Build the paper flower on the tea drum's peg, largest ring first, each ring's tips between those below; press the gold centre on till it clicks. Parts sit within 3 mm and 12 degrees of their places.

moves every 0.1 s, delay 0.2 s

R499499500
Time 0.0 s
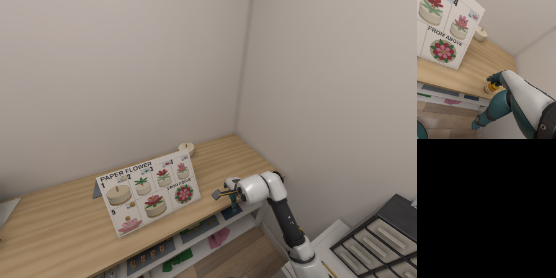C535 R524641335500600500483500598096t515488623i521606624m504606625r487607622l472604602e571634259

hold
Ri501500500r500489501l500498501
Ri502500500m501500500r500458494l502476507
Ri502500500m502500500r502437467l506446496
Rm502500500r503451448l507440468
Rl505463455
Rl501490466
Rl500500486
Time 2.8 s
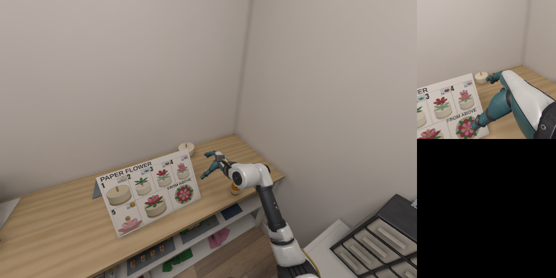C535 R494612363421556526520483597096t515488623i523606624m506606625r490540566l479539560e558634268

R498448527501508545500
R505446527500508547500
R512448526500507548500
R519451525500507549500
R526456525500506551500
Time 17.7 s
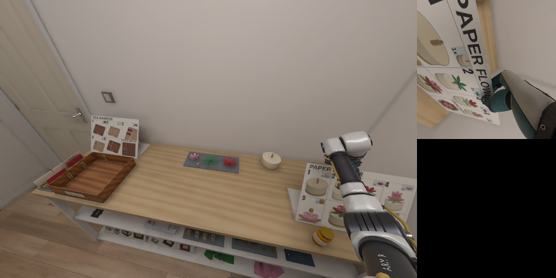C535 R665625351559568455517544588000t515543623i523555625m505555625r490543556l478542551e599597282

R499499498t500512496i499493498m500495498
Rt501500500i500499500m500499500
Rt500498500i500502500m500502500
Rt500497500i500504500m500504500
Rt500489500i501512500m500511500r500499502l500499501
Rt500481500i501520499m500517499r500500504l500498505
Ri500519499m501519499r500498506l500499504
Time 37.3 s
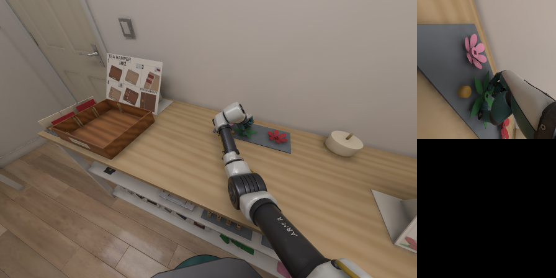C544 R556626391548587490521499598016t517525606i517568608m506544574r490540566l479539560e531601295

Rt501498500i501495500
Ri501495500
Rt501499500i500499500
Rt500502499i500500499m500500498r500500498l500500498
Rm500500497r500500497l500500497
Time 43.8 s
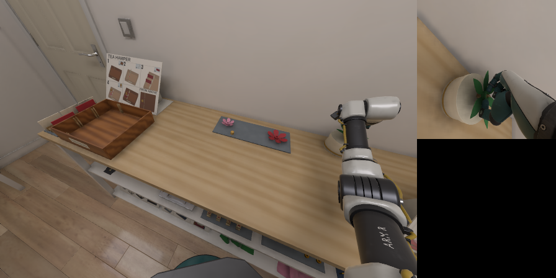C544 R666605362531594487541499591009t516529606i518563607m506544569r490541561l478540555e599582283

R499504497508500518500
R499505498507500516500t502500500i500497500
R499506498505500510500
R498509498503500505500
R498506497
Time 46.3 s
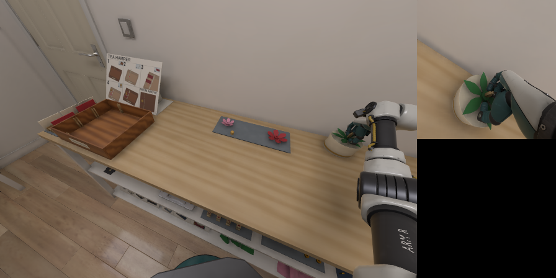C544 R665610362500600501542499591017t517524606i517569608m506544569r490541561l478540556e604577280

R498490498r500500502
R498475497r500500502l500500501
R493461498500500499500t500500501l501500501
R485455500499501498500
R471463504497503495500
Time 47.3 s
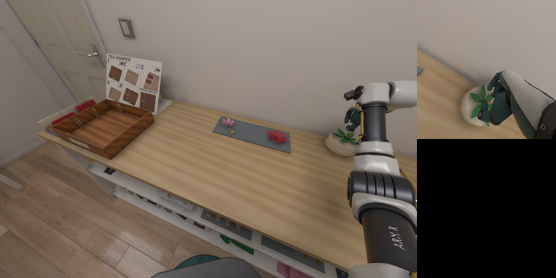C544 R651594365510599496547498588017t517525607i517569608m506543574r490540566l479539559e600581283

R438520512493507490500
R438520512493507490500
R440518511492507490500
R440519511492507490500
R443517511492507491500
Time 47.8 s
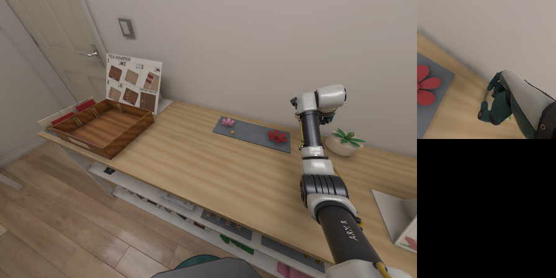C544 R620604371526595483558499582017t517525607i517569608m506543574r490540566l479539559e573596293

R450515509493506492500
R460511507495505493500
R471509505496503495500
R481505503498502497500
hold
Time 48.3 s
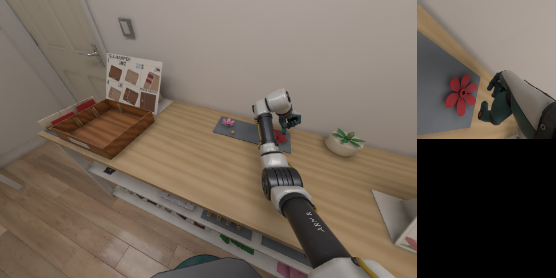C544 R598612376536588469566500575017t517525607i517569608m506543574r490540566l479539559e553596299

hold
hold
hold
hold
hold
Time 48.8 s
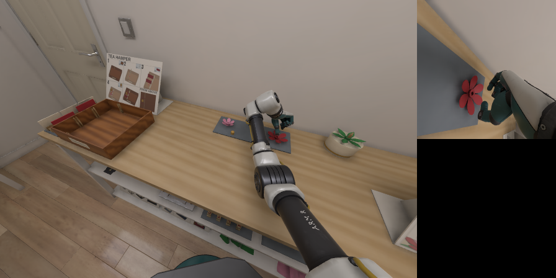C544 R594613377537587467567500575017t517525607i517569608m506543574r490540566l479539559e551596299

hold
hold
hold
R500498500
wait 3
R501508499499500500500
R502518500
R502525500
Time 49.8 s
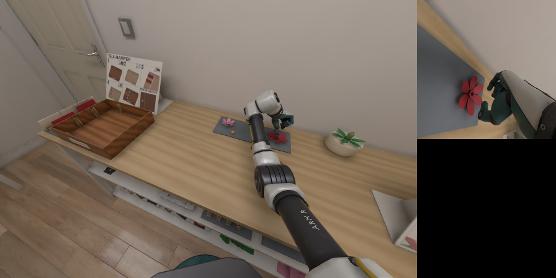C544 R595614377537587467567500575017t517525607i517569608m506543574r490540566l479539559e551595299

R501522500
R500517499
R499511499
R499505499
hold
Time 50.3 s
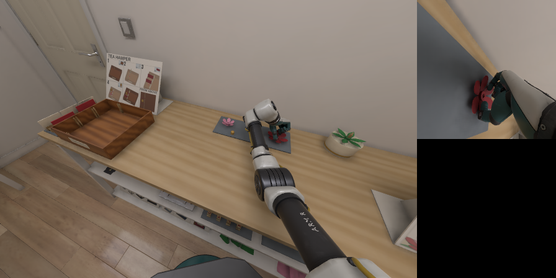C544 R595624377537586466567501575017t517525607i517569608m506543574r490540566l479539559e551598298

hold
Rt501505500i501495500
hold
Ri501495500
Rt500497499i501495500
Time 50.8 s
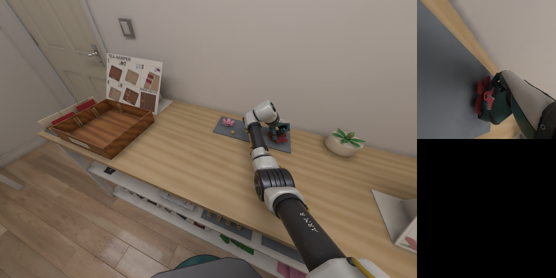C544 R596625378537587466567500575012t517528607i518566608m506543574r490540566l479539559e551598298

Ri500495500
Rt500499499i500499499
Rt500503499i500499498m500500498r500500498l500500499
Rt500504499m500500497r500500497l501500497
Rt500504499i500497499m500500497
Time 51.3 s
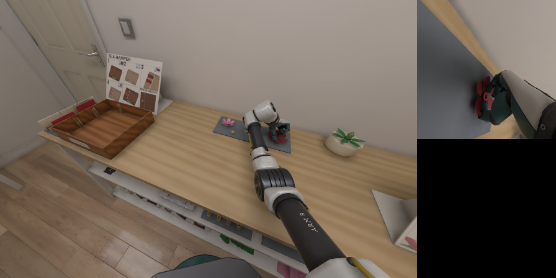C544 R595625378537587466567500575011t517527606i518562607m506544573r490540566l478539559e551598298

Rm500500497r500500497l501501497
Rm500500497r500500497
Ri501496499m500500497r500500497l500500498
Rm500500497r500500497l500500498
R500497498m500500497l500500498
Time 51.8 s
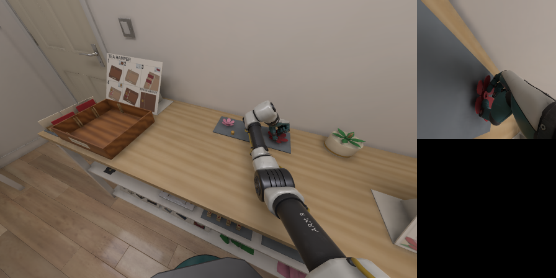C544 R595625378537587466567500575009t517530606i518563607m506544569r490540561l479540555e551598298

R503488498500499500500
R509477496500497499500m500501498r499501499l500501499
R523469494500492499500t501500500i500498500m500501500r499502500l500501500
R538469490500487500500m500500502
R549471487500483500500i500498499r500501501l500500501
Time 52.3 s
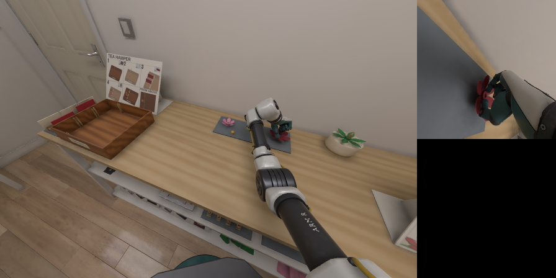C545 R598620377538586467565500576009t517530606i518562607m506544565r490541558l479540553e552598298

R554472486500481500500t499502499i500497499r500500501
R554473486500481500500
R554473487500481500500m500500501l501500501
R555472487500481500500t500502499i501496498l501500500
R555473487500480500500i501495498m500500499r500500499
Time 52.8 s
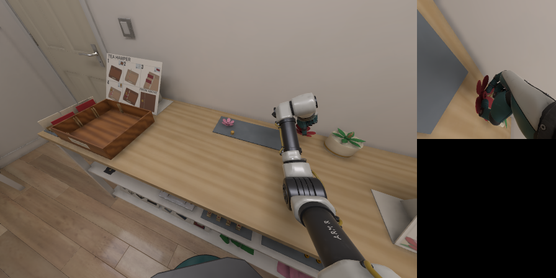C544 R625606372547586481537501593008t517530606i518562608m506544567r490541560l478541554e577599289

R555473486501480501500t500503499r500501499l500500499
R555473486501480501500m500500498r500501498
R554473486501481501500l500500499
R553475487500482500500t500503498m500501499
R546486488501484500500
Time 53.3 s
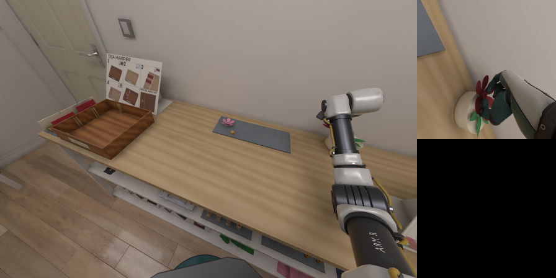C544 R648596367550586495509501600008t517530607i518562608m506544566r490542558l478541553e597590280

R536499490501487500500
R521510493501492500500
R509514496500496500500
R501510498t500502499i501496498
Rt500501499i501497498m500499501
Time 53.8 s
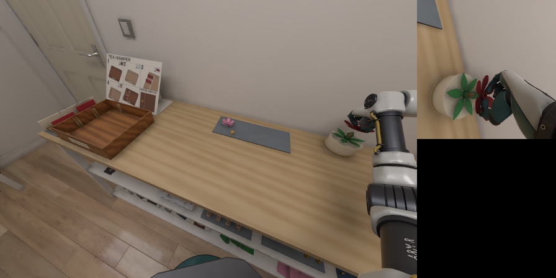C544 R667595363550587506487501599008t517530607i518562608m506545565r490542558l478541553e608580274

Rr500500501l501500501
R499498498i500496498m500499502r500499502
Rl500500502
hold
hold
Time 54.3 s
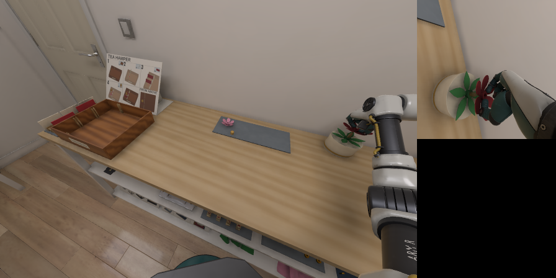C544 R667596363550587506487501599008t517530607i518562608m506544567r490541560l478541554e608580274

hold
hold
R497498498
hold
hold
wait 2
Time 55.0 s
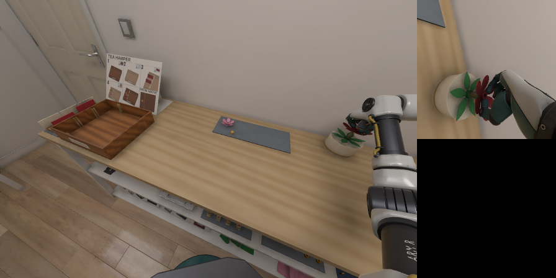C544 R666596363550587506487501599008t517530607i518562608m506544567r490541560l478541555e608580273

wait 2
R499498498501501500500
R499499498502501500500
R499499498503501500500
R499500498503501500500
R499502498
R499505498
R499507498
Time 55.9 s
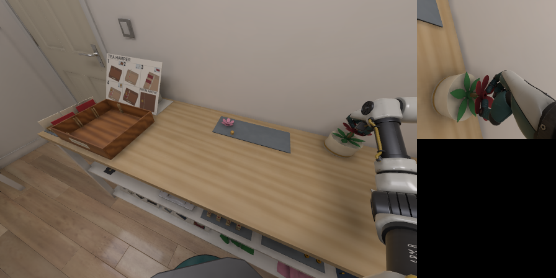C544 R667597363550586508488497599008t517530607i518562608m506544567r490541560l478541555e609581270

R499508498
R499510498
R499512498
R498512499
R498510498
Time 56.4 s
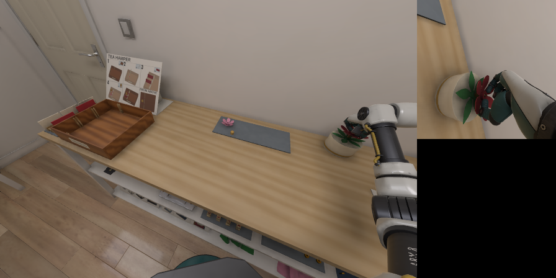C544 R667602363550586508488497599008t517530607i518562608m506544567r490541560l478541555e610583269

R499505498
hold
R499499498
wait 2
R499498498i501498499
R499497498t501500500i500499500
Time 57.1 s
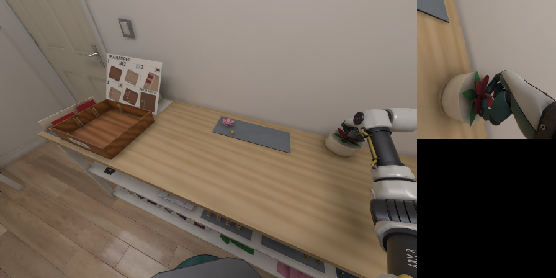C544 R667605363550586508488497599008t517530607i518562608m506544567r490541560l478541555e610584268

R499496499t500498500i500502500
R499495499t499495500i499504500
Rt499494501i499507500m500500502r500500502l500499501
Rt499497500m500500504r500499503l501499503
Rm500500505r500498503l501499503
Rt500500499m500500504r500499503
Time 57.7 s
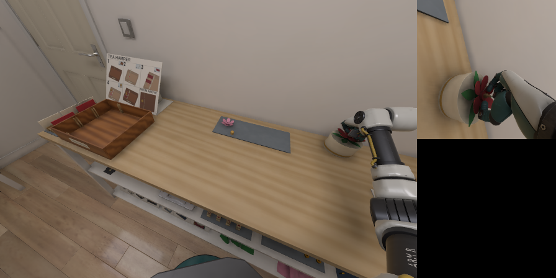C544 R667605363550587508488498599016t517525607i517567608m506543568r490541561l478540555e610584268

Rm500500503l500500502
R498489498r500500502
R497475498
R488464501r500501501
R473464506
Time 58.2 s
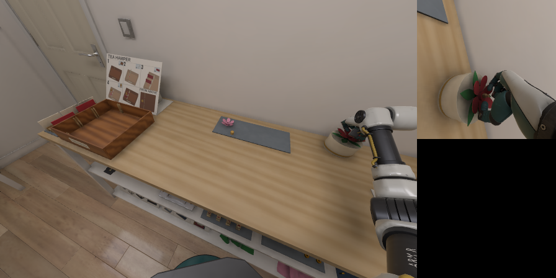C544 R666603363550586508488497599017t517525606i517569608m506543574r490540565l478539559e610583268

R458474512500499499500
R448486516
R443498517500499499500
R441505517500498499500
R441508517
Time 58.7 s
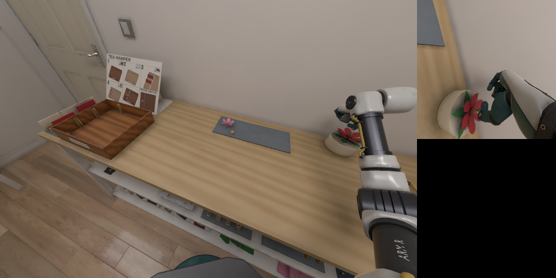C544 R648592370550586509487497599017t517525606i517569608m506543574r490541566l478539559e603586276

R440509518499498499500
R441509518
R440509518500498498500
R441509518
R440509518500498499500
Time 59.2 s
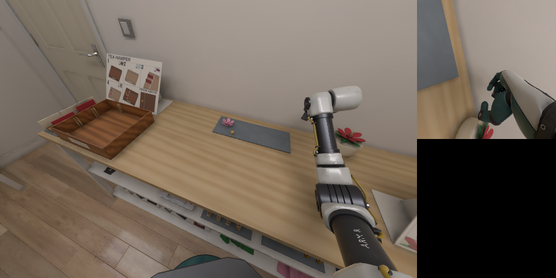C544 R623596378551585509485498599017t517525606i517569608m506543574r490541566l478539559e590595283

R440509518500498499500
R440510518
R440509518500499498500
R440509518500499498500
R440509518500498499500
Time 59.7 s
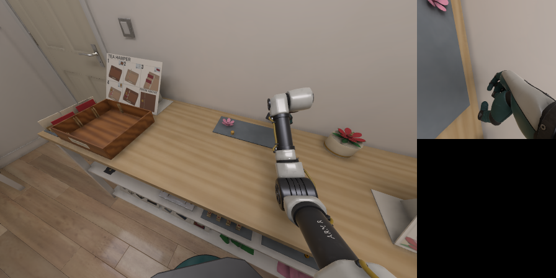C544 R595601387553584511482498598017t517525606i517569608m506543574r490541566l478539559e567601292

R441509518500498499500
R441509518500498499500
R441510518
R440509518500498499500
R441509518
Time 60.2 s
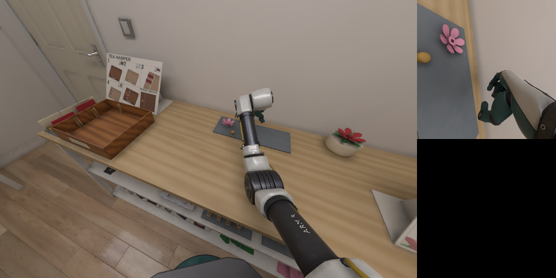C544 R567607397554583512479499598017t517525606i517569608m506543574r490541566l478539559e544600297

R444508516501498498500
R450507514
R459506511
R470503508500499500500
R482502505
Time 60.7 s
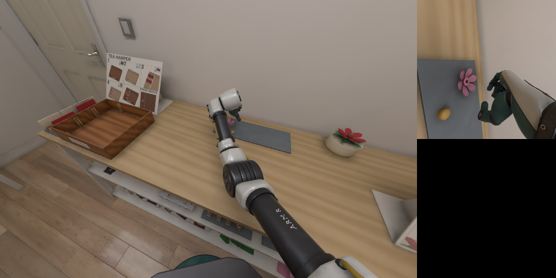C544 R541612405556582513478500597017t517525606i517569608m506543574r490541566l478539559e527592299

R491499502
hold
hold
R500498498
hold
hold
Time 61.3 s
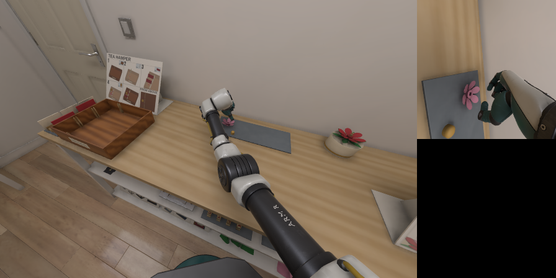C544 R534613407556582513477500597017t517525606i517569608m506543574r490541566l478539559e523586301

hold
hold
hold
R501498499
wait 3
R499508498
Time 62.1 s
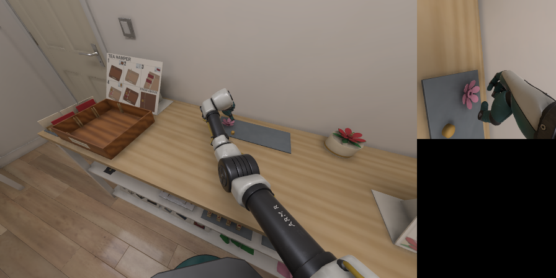C544 R535613408556582513477500597017t517525606i517569608m506543574r490541566l478539559e523587301

R499518498
R499525498
R500521499501500499500
R500517498
R499512498
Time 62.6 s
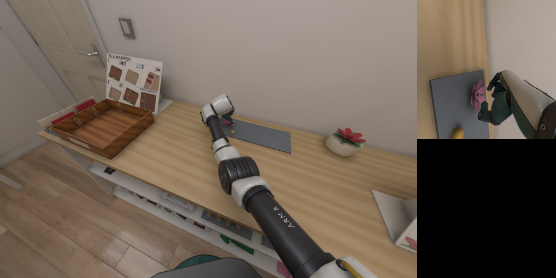C544 R535620408556582513477500597017t517525606i517569608m506543574r490541566l478539559e523588300

hold
hold
hold
Rt502505500i501495500
hold
Rt501504500i500495500
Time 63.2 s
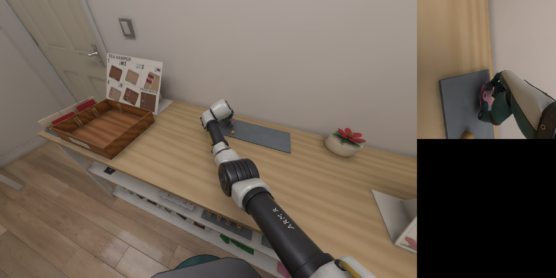C544 R535624408556581514477499597017t516525606i517569608m506543574r490541566l478539559e523590299

Rt501502500i501495500
Rt501502500i501495500
Rt501502500i501495500
Rt500499500i500499499
R500500498t500502499i500497498m500500499r500500499l500500499
